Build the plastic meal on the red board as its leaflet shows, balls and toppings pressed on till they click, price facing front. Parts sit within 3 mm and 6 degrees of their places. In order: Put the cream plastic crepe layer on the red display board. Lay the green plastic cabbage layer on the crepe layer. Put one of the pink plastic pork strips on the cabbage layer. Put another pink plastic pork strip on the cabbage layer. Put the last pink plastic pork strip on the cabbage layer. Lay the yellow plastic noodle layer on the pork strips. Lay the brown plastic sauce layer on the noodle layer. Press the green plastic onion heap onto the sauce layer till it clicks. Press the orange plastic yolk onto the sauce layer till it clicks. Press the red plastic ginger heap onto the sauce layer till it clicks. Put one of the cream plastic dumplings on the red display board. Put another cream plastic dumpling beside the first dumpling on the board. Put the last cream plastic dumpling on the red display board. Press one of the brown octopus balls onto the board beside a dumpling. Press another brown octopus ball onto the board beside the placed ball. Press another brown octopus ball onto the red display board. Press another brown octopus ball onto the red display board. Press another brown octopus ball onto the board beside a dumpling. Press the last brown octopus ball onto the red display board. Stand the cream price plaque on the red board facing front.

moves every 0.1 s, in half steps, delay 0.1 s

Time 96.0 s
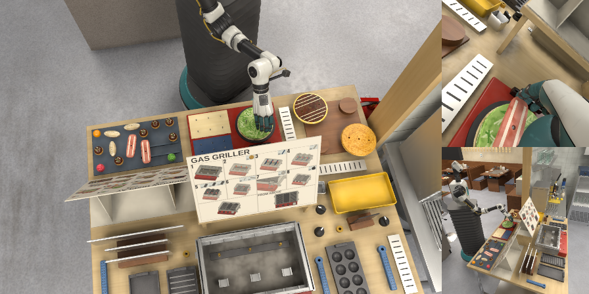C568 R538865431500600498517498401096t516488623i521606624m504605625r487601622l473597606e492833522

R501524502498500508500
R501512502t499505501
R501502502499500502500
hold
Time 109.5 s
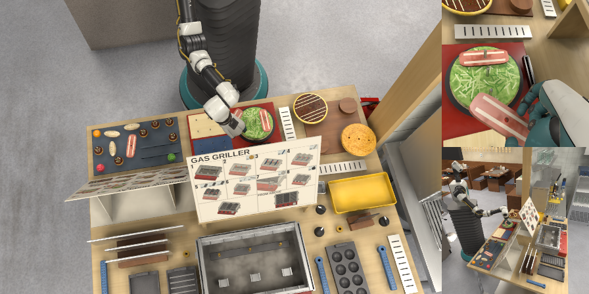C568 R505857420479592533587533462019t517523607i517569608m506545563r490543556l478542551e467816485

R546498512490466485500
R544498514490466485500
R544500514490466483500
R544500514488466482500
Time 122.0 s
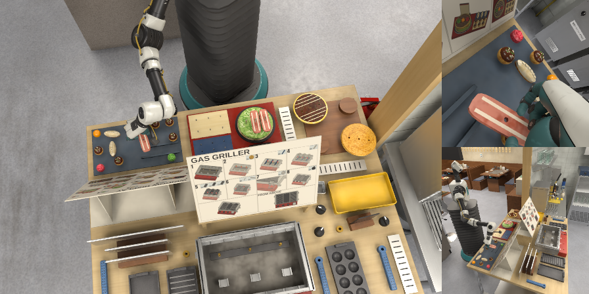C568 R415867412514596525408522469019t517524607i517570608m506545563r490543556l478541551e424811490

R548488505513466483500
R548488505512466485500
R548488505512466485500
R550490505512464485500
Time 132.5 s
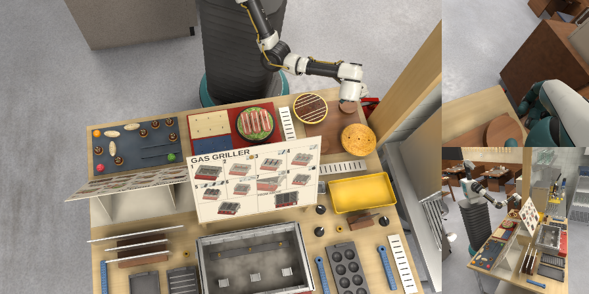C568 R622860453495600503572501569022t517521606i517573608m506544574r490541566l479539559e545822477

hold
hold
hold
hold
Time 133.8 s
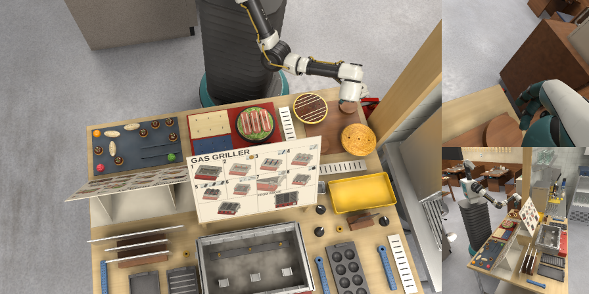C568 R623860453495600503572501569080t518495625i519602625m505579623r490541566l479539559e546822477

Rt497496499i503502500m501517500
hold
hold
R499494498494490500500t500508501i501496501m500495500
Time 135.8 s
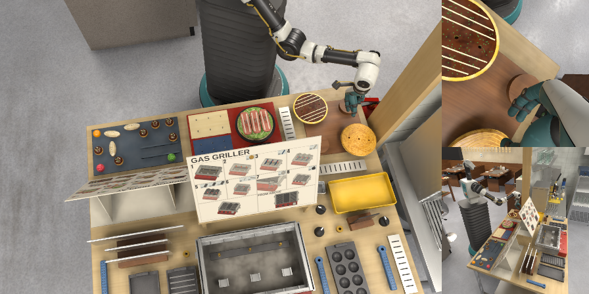C568 R624859433517578440492561578032t515524624i523571625m506571625r490541566l479539560e560819489

R497510481474464503500
R498508483479472503500
R499504487483480502500
hold
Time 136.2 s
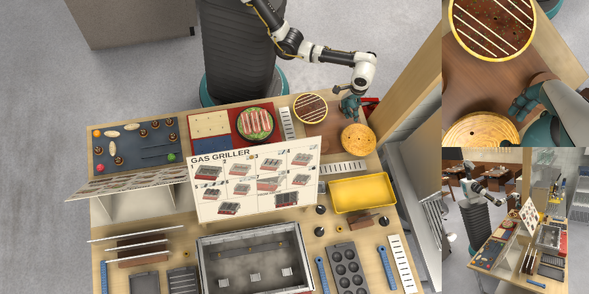C568 R625861429529569433474573564034t515522624i523572625m506572625r490541566l478539560e558822492

R498498499496496499500
hold
R498496501500500500500
hold
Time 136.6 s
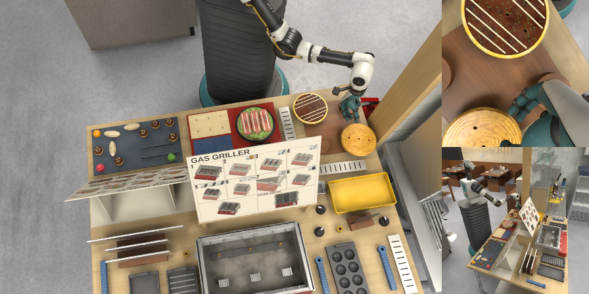C568 R625862428531567432472575561034t515522624i523572625m506572625r490541566l478539560e558823492

R499506502
R500526500
R501538498
R501536498
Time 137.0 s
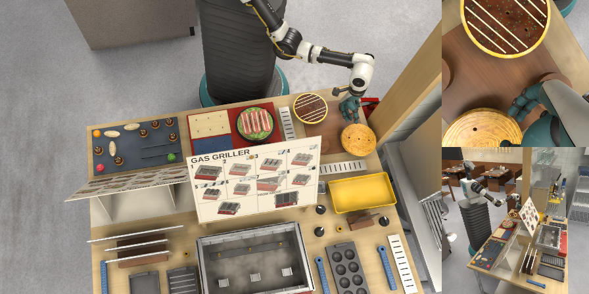C568 R625865428531567432472574561034t515522624i523572625m506572625r490541566l478539560e558823492

R501528498
R501522498
R501516496
R503510495
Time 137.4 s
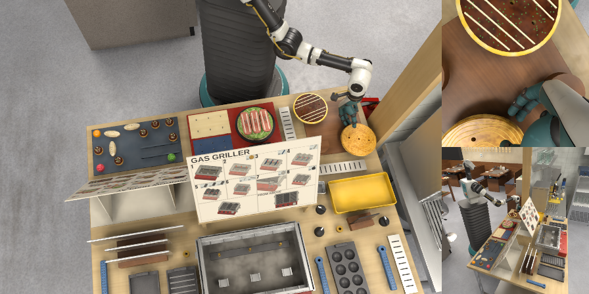C568 R625872427531567432472574561034t515522624i523572625m506572625r490541566l478539560e558822492

R505504491
R506500487
R506498485
R507498483m500502500
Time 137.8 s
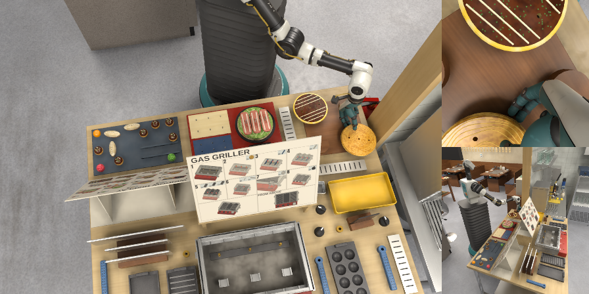C568 R627873424531567433472574561034t515522624i523572625m506570625r490541566l478539560e561820490

R503500488492500498500t500511500i500489500m500490500
R501502498479500492500
R498502506476500489500t500509500i500490500m500495500
R497496505484500491500t500502500i500502500m500497500
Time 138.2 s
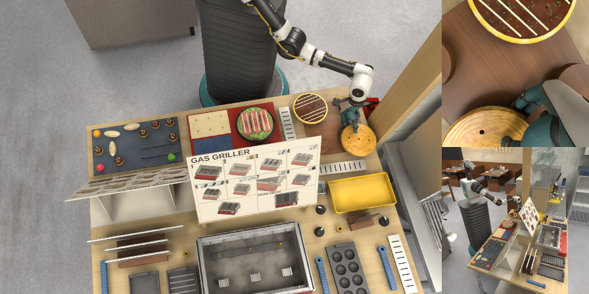C568 R628874422533560427474580555016t515531624i523563625m506562625r490541566l478539560e558823492

Rt501506498i500498499m500497499r500500499l501500499
R499496502t501515494i499492497m500492496r500500497l501500497
Rt502521491i498488496m499488494
Rr500500497l501500497
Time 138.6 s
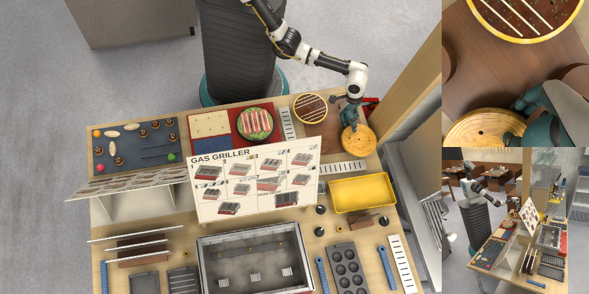C568 R627873422534556425477583551011t515535623i524561625m507560625r490541564l479540558e557824493

R499492504492500498500t502519493i499490497m499488495r500500497
R498486506479500492500i499490497r500500497l500500498
R497480505471500486500t502520493i499490497r500500497l500500498
R497478505467500485500t502521492r500500497l500500498
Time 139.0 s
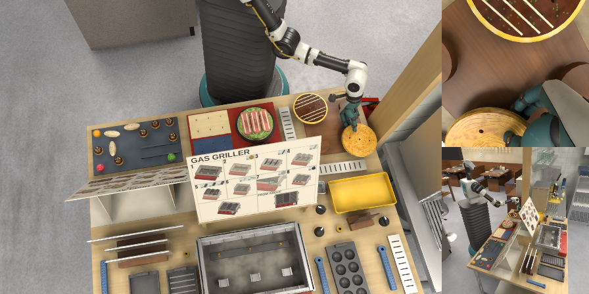C568 R628872422536548420480588544009t516535623i523559624m506558624r490540561l479540555e554828497

R497476505465500484500
R498476506465498484500t502522491i498491497m500490496r500501497l500501498
R499468504465498484500
R499460504463500484500m499492498l500501498
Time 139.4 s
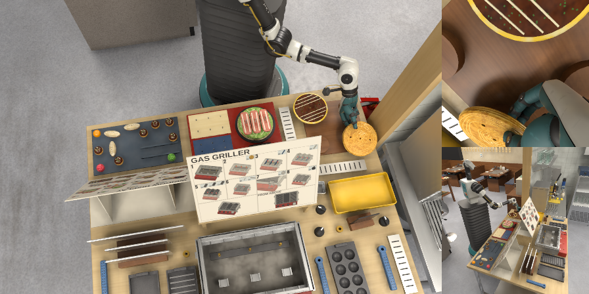C568 R627867422541524412489597522007t516535623i523557624m507556623r490541558l479540553e548833503

R493456502465500484500
R485460502471500486500m499492497r499501499l500501499
R469468498478500490500
R446482494
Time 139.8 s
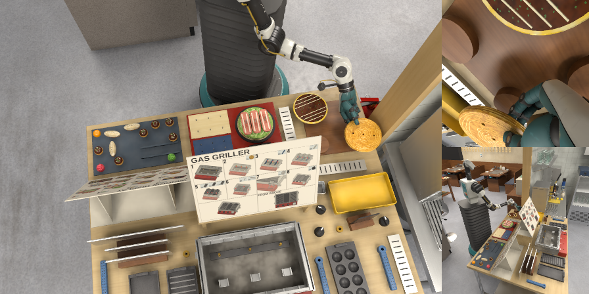C568 R626858422542501409499600501007t516535623i522557624m506556624r490542556l478541551e541837506

R444490491495500497500
R466496495
hold
hold
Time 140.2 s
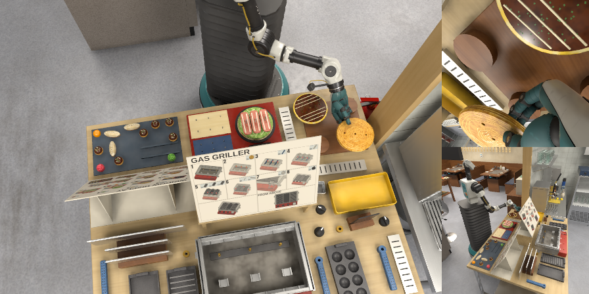C568 R617857421542497409502600497007t516535624i522557624m506556624r490542556l478542551e534839505

Rt501523490m500493497r500501500
hold
B493503497
B482508492
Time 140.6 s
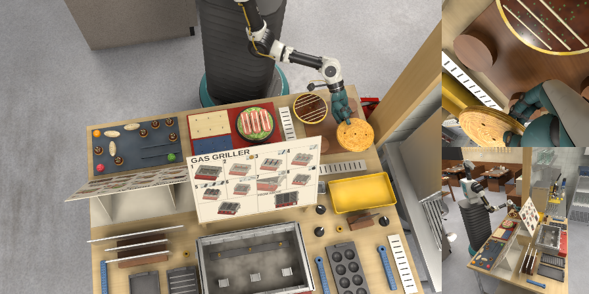C568 R618857421542497409501600497007t516535623i522557624m506556624r490543556l478542551e533839506

B469514487
B458519482
B450523478
B445525476
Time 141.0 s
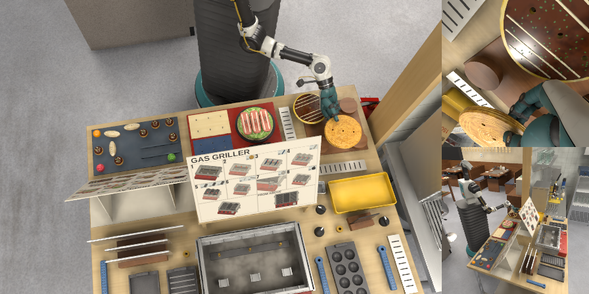C568 R599857428538497407501600497007t516535623i523557624m506556624r490543556l478542551e516840519

B443526476
Rt500523491 B448524477
B453521479
R504498499 B462517483
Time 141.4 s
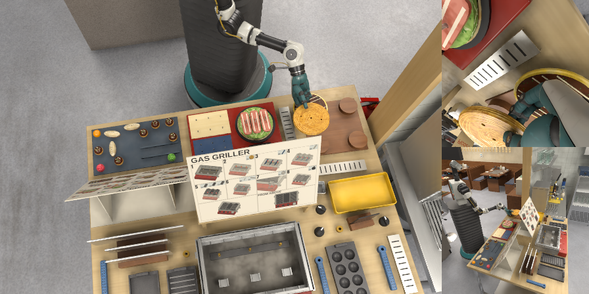C568 R571857441531497405501600497007t515535624i523557624m506556624r490543556l478542551e496839536

B472513488
B486507494
hold
hold
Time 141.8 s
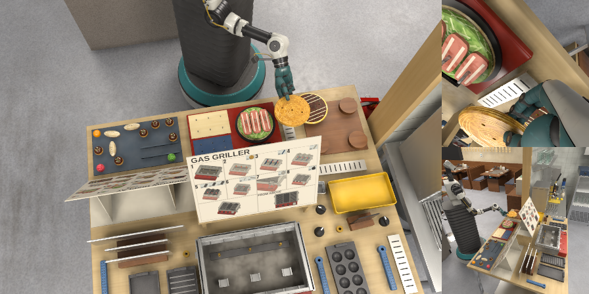C568 R559856448528496404501600497007t515535624i523557624m506556624r490543556l478542551e490839543

hold
hold
hold
hold
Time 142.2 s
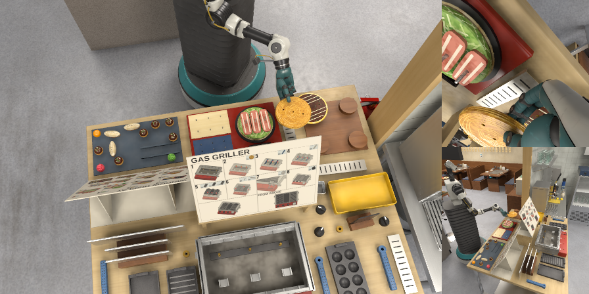C568 R561858446528497404501600497007t515535624i523557624m506556624r490543556l478542551e489839543

hold
hold
R498498499
R478496498501494502500
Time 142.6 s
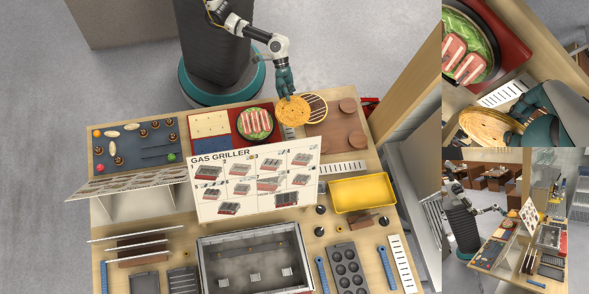C568 R560857447528497404501600497007t515535624i523557624m506556624r490543556l478542551e489839543

R454494494505486505500
R432492490506480508500
R421492487508478510500t500523490i500492498m499493498
R417492484508476510500
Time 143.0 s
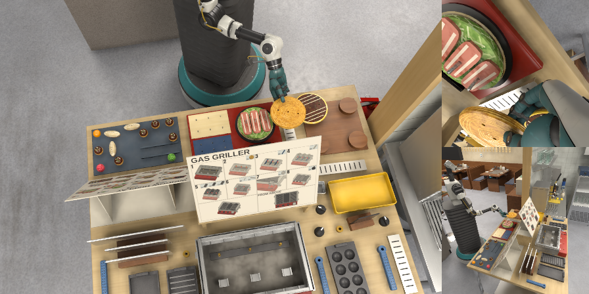C568 R551857445538502407497600501007t515535624i523557624m506557624r490543556l478542551e474840538

R417492484509474513500
R419494485509474513500
R419494485510476511500
R419494485508476510500
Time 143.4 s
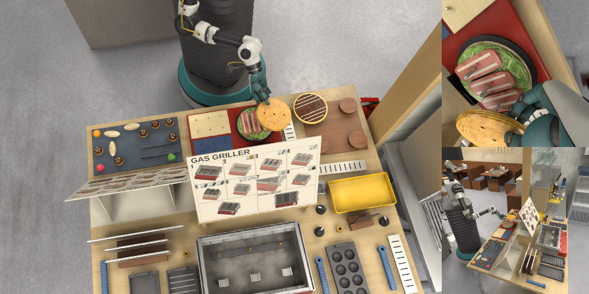C568 R534857442553512416488599506007t514536624i524557624m506557625r490543556l478542551e448832525

R421492485508476510500
R437492487508480508500
R458494493507486506500
R482496497
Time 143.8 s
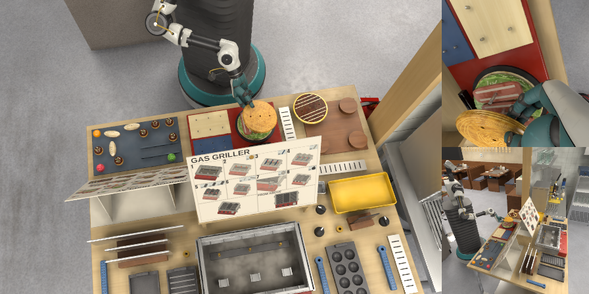C568 R520857439564520426480598510007t514536624i524557624m506558625r490543556l478542551e427809510

R496496501499496502500
hold
Rt502523490i498493497m500491496
hold
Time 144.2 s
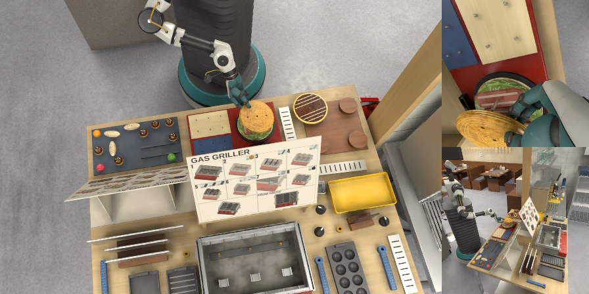C568 R519857439566522428479597510007t514536624i524557624m506558625r490543556l478542551e426806508

hold
hold
R502498499
hold
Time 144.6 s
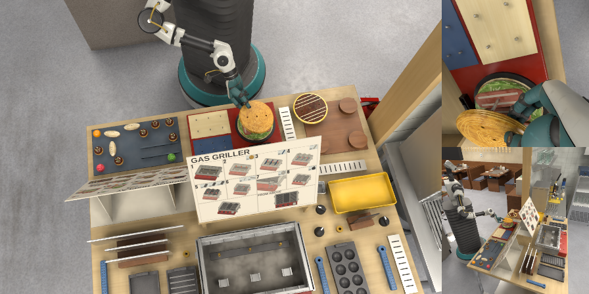C568 R519857439566522428479597510007t514536624i523557624m507557625r490543556l478542551e426806508

hold
Rt503523490
hold
hold
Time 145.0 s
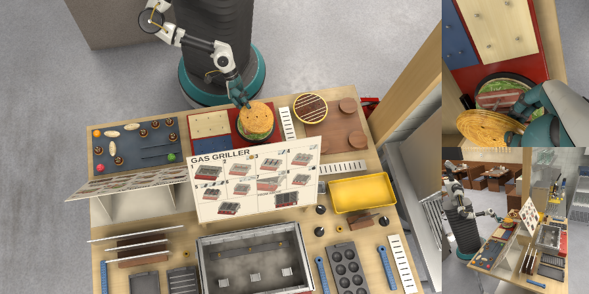C568 R519857439566522428479597510007t514536624i523557624m507557625r490543556l478542551e427806508

R501500504511504490500
R502506507519508482500
R503506505514506485500
R502506501506502493500
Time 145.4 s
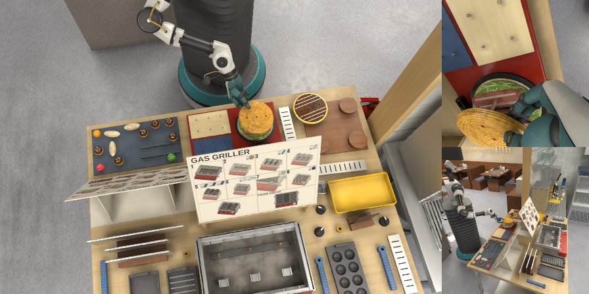C568 R519858439565523427486597518007t515536624i523557624m507557625r490543556l478542551e426803506

R502504501
R503502503
R503502505
R501502504
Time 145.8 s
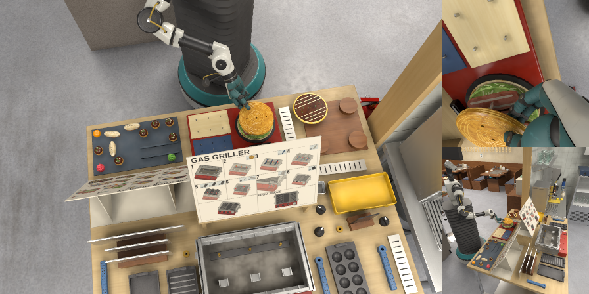C568 R519860439565523428488597520007t515536624i523558624m507557625r490543556l478542551e426805508

R499502504
R498502501
R498502499
R501502498
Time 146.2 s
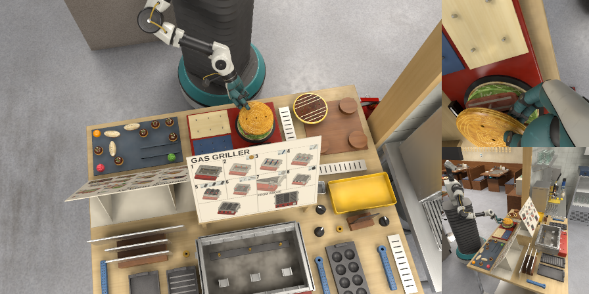C568 R518861439565523428488597520007t515536623i523558624m507557625r490543556l478542551e426806508

R502500499
R504502501
R504504501
R504506501
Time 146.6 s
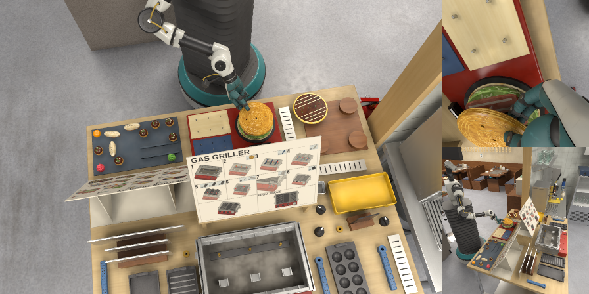C568 R519862439565523428488597520007t515536623i523558624m507557624r490543556l478542551e427808509

R502504501
R502500501
hold
hold
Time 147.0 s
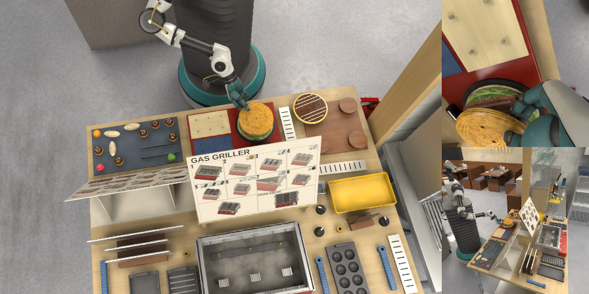C568 R519863439565523428488597519007t515536623i523558624m507557625r490543556l478542551e427809510

R502498499511500511500t502518493i499494498m499494498
R505498497523500521500t502514495i499496499m499496499
R507496496530500527500t502512496i500496499m499497499
R505496495530500529500t501509497i500496499
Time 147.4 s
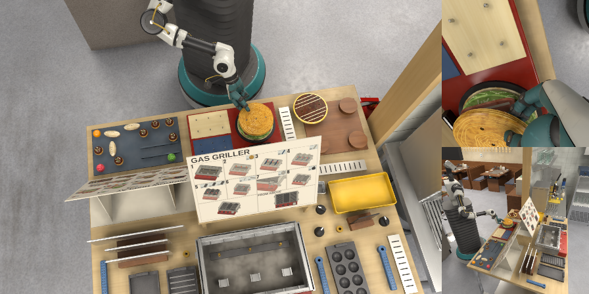C568 R519863439562539431477592531008t515537623i524559625m506560626r490543556l478542551e431807506

R505496495532500529500t501507498i500496499
R505498495530500527500t501505498
R507498498520500518500t502504499i499496499
R504498499
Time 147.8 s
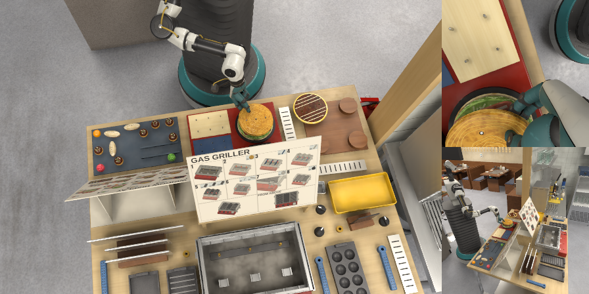C568 R519864439553560441463580547009t514537622i524561626m506561626r490543556l478542551e441811503

Rt502504500
Rt502503500
hold
R502500499505500505500t501502500i500498499m500497499
R502498499510500511500t500500499i500499500m500499500
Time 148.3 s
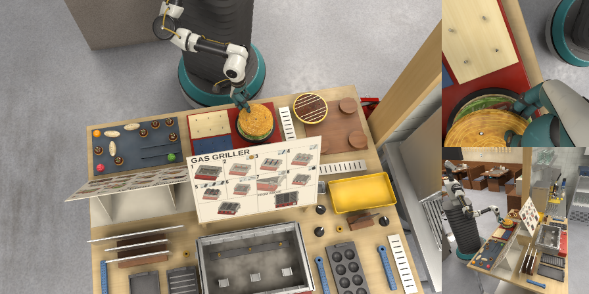C568 R519864439553561441462579547010t514537623i524561626m506561626r490543556l478542551e442812503

R502496499515500514500t500498500i500502500m500502500
R502496501515500514500t500496500i500504500m500504499
R498496506513500512500t500490501i500508499m500509499r500499502l500499501
R492496514t501488501i499507499m500509498r500499504l501497503
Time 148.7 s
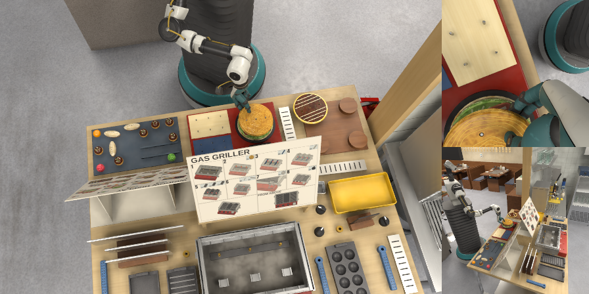C568 R519864439548570447455571554017t514533623i524565626m506565626r490543556l478542551e449815503

R487494519503500503500t501492501m500504499l501498505
R482494522503500503500t501497501i499500500m500499500r500499506
R484496523i500498500l500500502
R484496521501500502500r500499505l500500502
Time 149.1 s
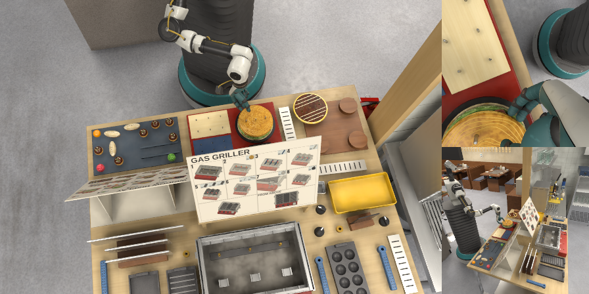C568 R516864442546573449453568556032t515524624i523571625m506570626r490541562l479539556e445811502

R483488518498500499500r500500502
R481472518491502494500r500500502l500500502
R485470519492500492500
R494482515l501500502
